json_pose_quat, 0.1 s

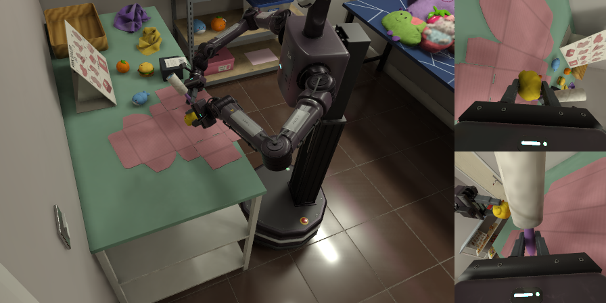R 511 -143 897, 29 89 -35, 67 -45 -59, 20. L 514 24 946, 48 -52 -70, 43 -56 71, 47. Base. Camera 564 1160 2015, -12 -65 -75, -99 14 4
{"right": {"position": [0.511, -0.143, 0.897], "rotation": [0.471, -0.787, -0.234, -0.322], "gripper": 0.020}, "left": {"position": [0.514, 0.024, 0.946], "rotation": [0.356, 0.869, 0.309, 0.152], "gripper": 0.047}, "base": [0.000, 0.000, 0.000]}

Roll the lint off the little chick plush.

{"right": {"position": [0.511, -0.145, 0.897], "rotation": [0.472, -0.787, -0.234, -0.321], "gripper": 0.000}, "left": {"position": [0.517, 0.035, 0.934], "rotation": [0.298, 0.929, 0.127, 0.178], "gripper": 0.046}}
